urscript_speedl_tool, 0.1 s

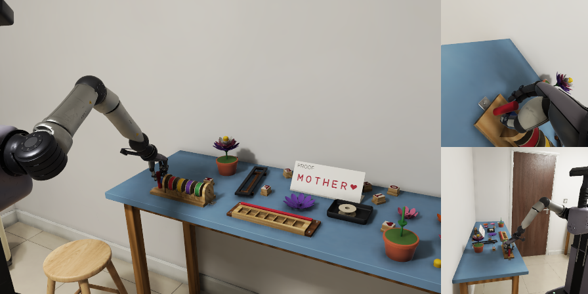R -274 677 1507, 0 100 0, 53 0 85, 26, tips 12 20 104, 20 59 105, 5 59 105, -8 36 49. Base. Camera 740, -2 35 94, 100 5 0

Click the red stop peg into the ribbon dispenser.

speedl(in_tool([0.000, 0.000, 0.000, 0.00, 0.00, 0.00]), a=5)
rq_move(165)
set_thumb([0.000, 0.000, 0.000])
set_index([0.000, 0.000, 0.000])
set_middle([0.000, 0.000, 0.000])
set_ring([0.001, -0.009, 0.028])
set_base([0.000, 0.000, 0.00])
